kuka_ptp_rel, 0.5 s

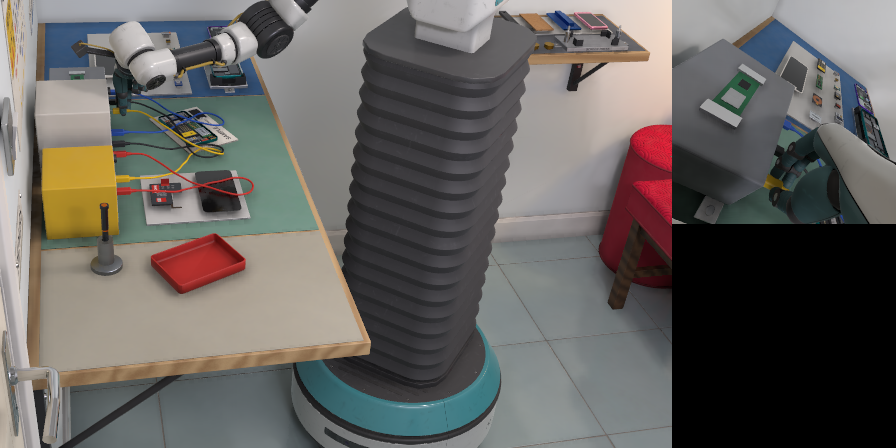R joints 29 31 60 -6 -111 122, 382 -583 58, 4 -5 -100, -79 -61 0, 5, tips 15 36 124, 23 57 126, 6 55 125, -10 43 56, -22 42 51. Torso joints 436. Base. Camera 1814 637 1020, -75 -36 -56, -48 88 8

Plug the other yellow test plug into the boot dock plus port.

PTP_REL {A1 3.06, A2 -0.41, A3 -4.88, A4 -1.47, A5 2.35, A6 -0.87}
GRIP(0.0)
